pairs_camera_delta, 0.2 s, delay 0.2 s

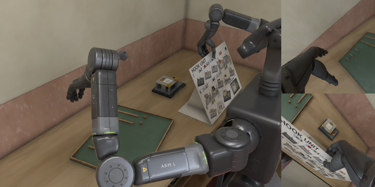R 357 -190 1362, 43 86 26, -74 17 65, 23, tips 15 28 124, 21 66 125, 4 67 125, -12 66 122, -28 69 109. L -173 31 902, 1 84 55, 78 34 -53, 96, tips 15 12 123, 21 -106 124, 4 -106 125, -13 -107 122, -28 -104 102. Base. Camera 845, -1 -84 -55

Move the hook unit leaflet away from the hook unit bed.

R: position x=-17 y=-35 z=-7 grip=+27 thumb thumb_x=+0 thumb_y=-14 thumb_z=+0 index index_x=+0 index_y=+13 index_z=+0 middle middle_x=+0 middle_y=+13 middle_z=+0 ring ring_x=+0 ring_y=+14 ring_z=+0 little little_x=+0 little_y=+13 little_z=+0 | L: position x=+0 y=+0 z=+0 | base forward=+0 left=+0 turn_left=+0.0
